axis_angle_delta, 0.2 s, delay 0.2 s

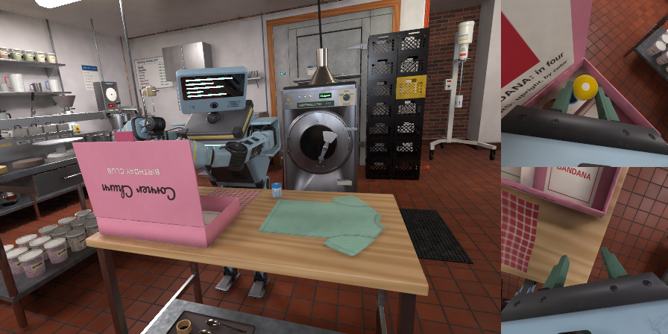R 421 -162 151, 17 11 -98, 53 -84 0, 60. L 715 -96 122, 39 -51 -77, -80 -60 0, 41. Base. Camera 1428 714 436, -90 -38 -24, -37 93 -7

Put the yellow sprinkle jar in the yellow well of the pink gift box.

right position: 0.0 0.0 0.0
left position: 1.3 -2.2 -1.0; rotation: -0.24 -0.36 -0.90 1.1; gripper: 3.2
base: 0.0 0.0 0.0
